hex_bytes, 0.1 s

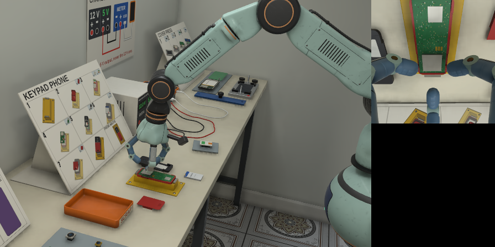R -58 601 1129, -11 99 4, -74 -6 -67, 40, tips 0 -29 133, 24 14 133, -24 14 133. Base. Camera 654, 3 38 93, 100 -9 0

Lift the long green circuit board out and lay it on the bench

8028047FF800800800B9F80081C7FF800800800800800800800800800
